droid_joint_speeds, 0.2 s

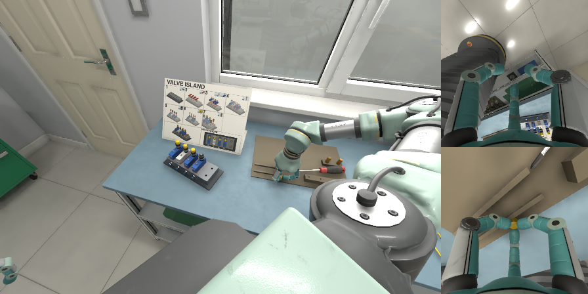R joints 69 95 -104 118 -125 68 38, 257 -501 788, 1 0 -100, -88 48 0, 11, tips 0 -15 134, 11 6 134, -11 6 134. L joints 87 62 -83 125 -128 117 55, 391 290 960, 0 1 -100, 86 51 0, 41, tips 0 28 146, 25 -14 147, -25 -15 147. Torso joints 358. Base. Head -38 46. Camera 88 -50 1394, 55 -43 -72, -61 -79 0

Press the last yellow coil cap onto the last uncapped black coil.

[0.00, 0.00, 0.01, 0.00, 0.01, 0.01, -0.03, 1.00, 0.000, 0.007, -0.008, -0.010, -0.005, -0.016, 0.010, -0.005, -0.016, 0.00, 0.00, 0.00, 0.00, 0.00, 0.00, 0.00, 0.71, 0.000, 0.000, 0.000, 0.000, 0.000, 0.000, 0.000, 0.000, 0.000, 0.000, 0.000, 0.000, 0.00, 0.00, 0.00]
